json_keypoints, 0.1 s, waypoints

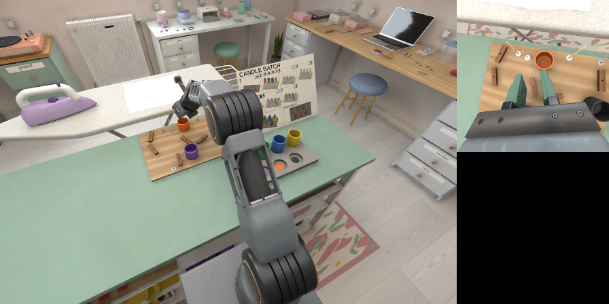R 726 -3 157, 61 21 -76, 33 -94 0, 28. Base. Head -26 48. Camera 11 132 687, 60 -29 -74, -44 -90 0
{"arm": {"points": [652.1, -27.8, 248.1, 718.0, 20.2, 156.8, 733.7, -25.2, 156.9]}, "base": [0.0, 0.0, 0.000], "head": [-0.455, 0.838]}

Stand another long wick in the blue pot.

{"arm": {"points": [688.7, 11.2, 245.1, 758.5, 60.3, 157.4, 774.3, 14.9, 157.7]}, "base": [0.3, 0.0, -0.001], "head": [-0.461, 0.834]}
